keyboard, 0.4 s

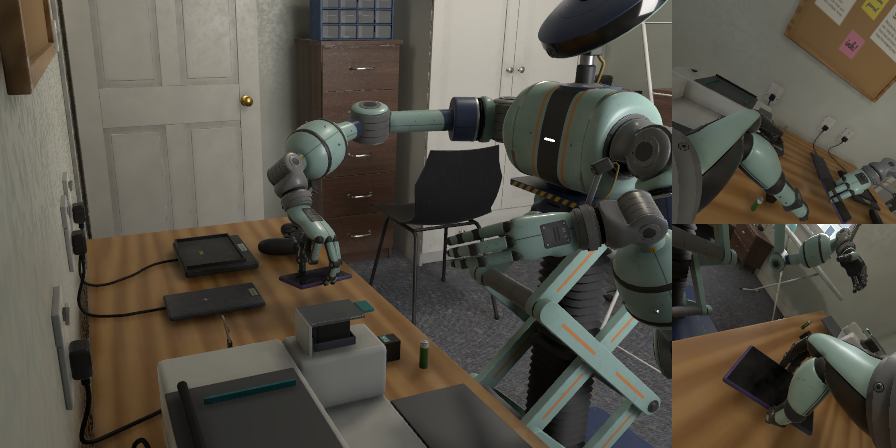R -40 487 1164, -11 99 -12, 71 -1 -70, 64, tips 15 6 124, 24 86 125, 6 85 125, -10 42 56. L 219 313 886, -60 39 70, 77 5 63, 96, tips 15 12 123, 21 -106 124, 4 -106 125, -13 -107 122. Camera 552, 0 31 95, 100 0 0

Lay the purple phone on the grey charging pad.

R> a75 f1 w11 k4 e14 j5 x15
